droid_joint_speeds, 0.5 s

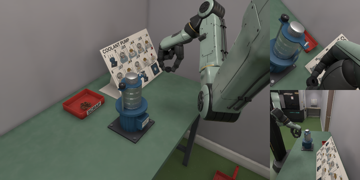R joints 57 19 105 38 -110 -60, 444 -340 270, 0 -1 -100, 93 36 -1, 10, tips 19 36 148, 21 76 150, 9 54 76, -14 52 67. Torso joints 755. Camera 85 327 678, 51 -63 -58, -77 -63 1

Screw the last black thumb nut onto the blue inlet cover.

[-0.39, 0.02, 0.11, -0.03, -0.01, 0.20, 1.00, 0.000, 0.000, 0.000, 0.000, 0.000, 0.000, 0.000, 0.000, 0.000, 0.000, 0.000, 0.000, 0.000]
